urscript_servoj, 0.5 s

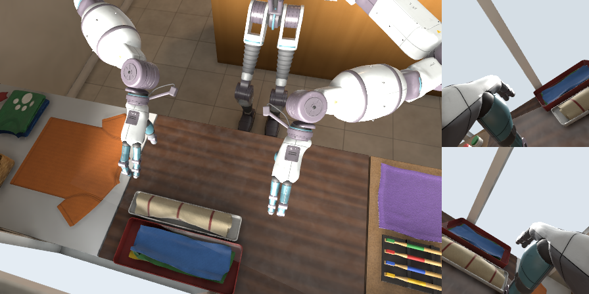R joints 130 59 -109 111 40 -53 74, 822 -265 1027, 29 0 -96, 96 0 29, 119, tips 21 -14 152, 30 128 154, 5 130 154. L joints 107 49 -80 111 36 -70 68, 828 164 1026, 28 1 -96, -96 -1 -28, 119, tips 22 14 152, 30 -130 154, 6 -130 154. Torso joints 435. Base. Camera 1101 118 1812, -42 -17 -89, -26 96 -7
servoj([2.2608, 1.0250, -1.9036, 1.9416, 0.7060, -0.9219, 1.2986]) # right
rq_move(0) # right
set_thumb([0.021, -0.014, 0.152]) # right
set_index([0.030, 0.128, 0.154]) # right
set_middle([0.005, 0.130, 0.154]) # right
servoj([1.8605, 0.8559, -1.3950, 1.9299, 0.6227, -1.2251, 1.1898]) # left
rq_move(0) # left
set_thumb([0.022, 0.014, 0.152]) # left
set_index([0.030, -0.130, 0.154]) # left
set_middle([0.006, -0.130, 0.154]) # left
set_torso([0.435])
set_base([0.000, 0.000, 0.0000])

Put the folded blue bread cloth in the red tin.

servoj([2.3012, 1.0825, -1.8983, 2.0870, 0.7314, -1.0173, 1.3154]) # right
set_index([0.030, 0.130, 0.154]) # right
set_middle([0.006, 0.130, 0.154]) # right
servoj([1.8686, 0.9738, -1.3755, 2.0846, 0.6753, -1.2707, 1.2000]) # left
